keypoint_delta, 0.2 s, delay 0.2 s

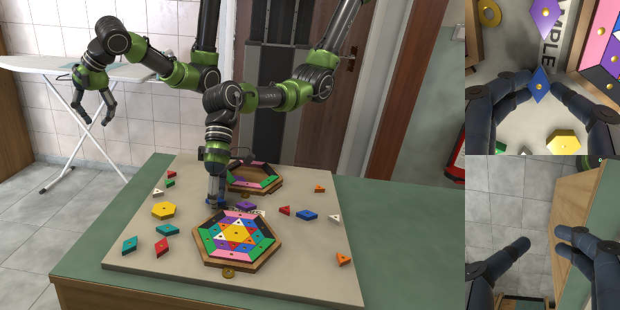R -364 329 833, 0 100 0, 100 0 8, 27, tips 0 -23 145, 12 22 147, -12 22 147. L -18 436 626, 0 100 -1, -11 -1 -99, 20, tips 0 17 146, 12 -20 147, -12 -19 147. Base. Camera 1307, 2 45 89, 100 -5 0

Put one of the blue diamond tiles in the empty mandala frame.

R500500500t500501500i500500500m500501500 L516475521507499507500500478t500495498i500505499m500504499 B500500500
